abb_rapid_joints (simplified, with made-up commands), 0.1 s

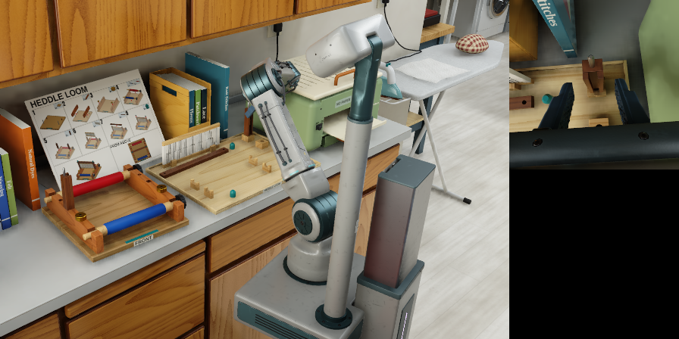R joints 17 45 -54 83 78 59 99, 566 -464 125, 60 -13 -79, -20 -98 0, 45. Torso joints 496. Base. Camera -546 1293 1017, 47 -75 -47, -83 -55 5
MoveAbsJ [16.9,45.0,-54.3,83.1,77.6,59.0,98.7], v10, fine, tool0;
g_MoveTo 45.3;
Set_torso [496.2];
Set_base [0.0,0.0,0.0];

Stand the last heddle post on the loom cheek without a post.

MoveAbsJ [17.6,47.5,-52.8,81.5,79.2,57.5,98.9], v200, fine, tool0;
